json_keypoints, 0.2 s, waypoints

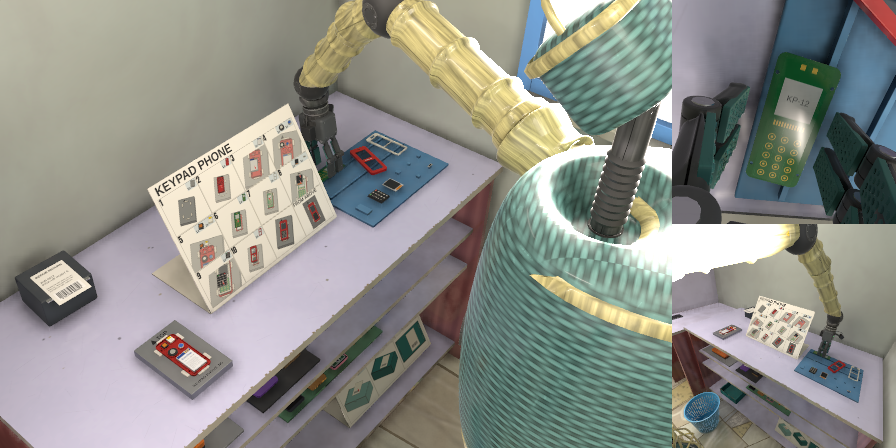R 703 -733 35, -16 6 -99, -93 33 17, 63. Camera 111 826 1264, 26 -71 -65, -94 -34 1
{"arm": {"points": [722.1, -739.5, 153.8, 741.6, -746.1, 28.5, 664.6, -719.2, 42.4]}}

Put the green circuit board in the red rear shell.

{"arm": {"points": [721.9, -739.6, 152.5, 741.4, -746.3, 27.3, 664.5, -719.4, 41.2]}}
